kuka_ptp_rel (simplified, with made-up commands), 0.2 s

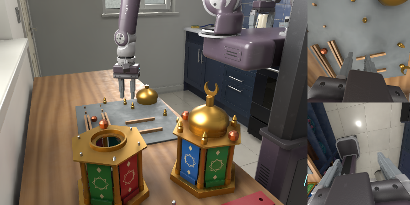R joints 13 2 20 125 0 34 -12, 330 -248 328, 0 0 -100, 0 -100 0, 94. L joints 46 30 52 86 -5 12 -70, 290 431 108, -1 1 -100, -48 -88 -1, 31. Torso joints 861. Base. Camera -602 691 464, 85 -36 -39, -39 -92 0

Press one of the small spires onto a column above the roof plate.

L: PTP_REL {A1 -6.93, A2 4.47, A3 -1.71, A4 -4.43, A5 1.77, A6 1.63, A7 4.70}
